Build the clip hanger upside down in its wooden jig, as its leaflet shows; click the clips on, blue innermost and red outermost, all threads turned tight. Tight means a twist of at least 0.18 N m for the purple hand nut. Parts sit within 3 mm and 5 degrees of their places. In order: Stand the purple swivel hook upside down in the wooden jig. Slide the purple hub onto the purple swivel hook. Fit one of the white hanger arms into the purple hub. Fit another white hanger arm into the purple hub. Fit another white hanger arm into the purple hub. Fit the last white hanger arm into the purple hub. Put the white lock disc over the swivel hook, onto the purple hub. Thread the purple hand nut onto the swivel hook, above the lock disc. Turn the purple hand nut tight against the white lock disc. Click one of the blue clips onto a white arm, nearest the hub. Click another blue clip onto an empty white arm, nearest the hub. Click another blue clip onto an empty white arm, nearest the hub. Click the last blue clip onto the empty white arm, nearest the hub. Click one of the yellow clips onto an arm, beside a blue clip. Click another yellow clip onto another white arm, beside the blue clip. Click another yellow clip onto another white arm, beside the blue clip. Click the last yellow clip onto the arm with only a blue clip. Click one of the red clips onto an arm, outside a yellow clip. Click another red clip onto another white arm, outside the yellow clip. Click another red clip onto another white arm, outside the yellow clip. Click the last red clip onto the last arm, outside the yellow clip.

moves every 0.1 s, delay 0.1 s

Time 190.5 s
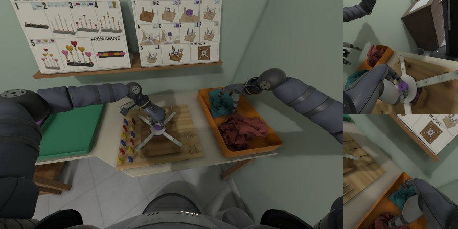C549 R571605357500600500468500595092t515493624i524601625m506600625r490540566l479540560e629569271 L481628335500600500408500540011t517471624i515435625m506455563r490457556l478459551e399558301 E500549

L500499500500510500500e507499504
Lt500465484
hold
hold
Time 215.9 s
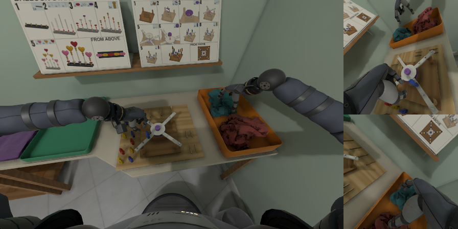C549 R571605357499600500468500595092t515493624i524601625m506600625r490540566l479540560e628568272 L462616325501600500427501432008t515470624i516437625m507457573r490460566l478461559e372553274 E500549

L470520517500524501500
L469521518500525501500e501516501
L467523519500527501500e503523504
L474526514500522500500
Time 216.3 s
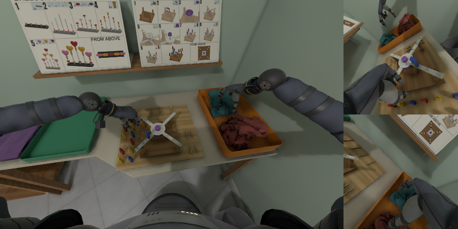C549 R571605357500600500468500595092t515493624i524601625m506600625r490540566l479540560e629568272 L448624333500600500407500462008t515470624i516437625m506457574r490460566l478461559e371556272 E500549

L487528507501511500500
L496521502501504501500
L500509500
hold
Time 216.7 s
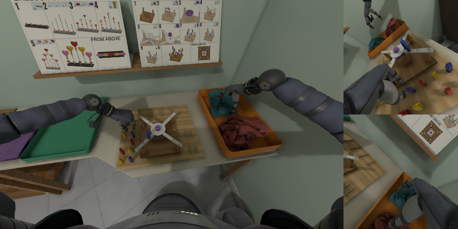C549 R571605357500600500468500595092t515493624i524601625m506600625r490540566l479540560e629568271 L441636337500600500402500482008t515470624i516437625m506457574r490460566l478461559e374564274 E500549

L500500499
hold
L500505500
L501513500500500499500
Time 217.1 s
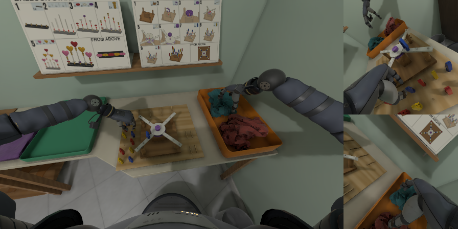C549 R571605357500600500468500595092t515493624i524601625m506600625r490540566l479540560e629568271 L441636337499600500402499482008t515470624i516437625m506457574r490460566l478461559e374564274 E500549

L501519500
L500520500
L499514500
L500506500
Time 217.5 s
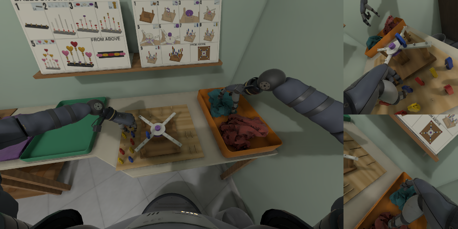C549 R571605357500600500468500595092t515493624i524601625m506600625r490540566l479540560e629568271 L441643337500600500402500482008t515470624i516437625m506457574r490460566l478461559e375567275 E500549

hold
L500500499
Lt500499500
Lt500495500i500504500
